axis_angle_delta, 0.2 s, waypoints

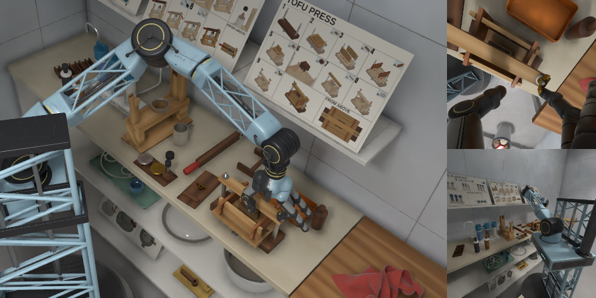R -207 -684 175, -1 0 -100, -56 -83 1, 65, tips 0 -43 176, 30 124 157, 0 46 178, -30 125 157. Camera -1097 -152 1422, 66 -27 -70, -30 -95 9

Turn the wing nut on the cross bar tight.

position: 2.2 0.4 0.0; rotation: 0.01 0.12 -0.99 4.2; gripper: 6.2; thumb: 0.0 0.0 0.0; index: 0.0 -0.1 0.0; middle: 0.0 -0.4 0.0; ring: 0.0 0.0 0.0
